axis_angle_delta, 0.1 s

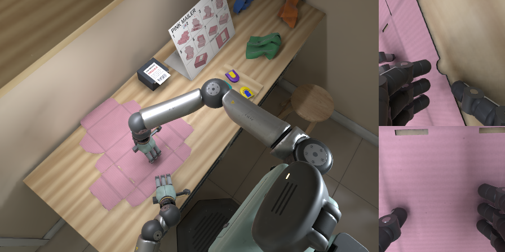R 571 -13 840, -1 2 -100, -100 -1 1, 80, tips 0 -49 145, 23 48 146, 0 48 146, -23 48 146. L 407 44 847, 52 -39 -76, -61 46 -65, 23, tips 0 20 144, 23 -21 146, 0 -21 146, -23 -21 146. Base. Camera 214 185 1999, 23 -33 -91, -75 -66 5

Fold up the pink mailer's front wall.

right position: -0.1 -0.1 -1.2; rotation: 0.61 -0.79 0.05 1.3; gripper: 8.0; thumb: 0.0 -0.1 0.0; index: 0.0 0.2 0.2; middle: 0.0 0.0 0.0; ring: 0.0 0.0 0.0
left position: 1.3 0.0 -0.3; rotation: 0.58 0.29 -0.76 0.1; gripper: 2.7; thumb: 0.0 0.5 0.2; ring: 0.0 0.0 0.0
base: 0.0 0.0 0.0
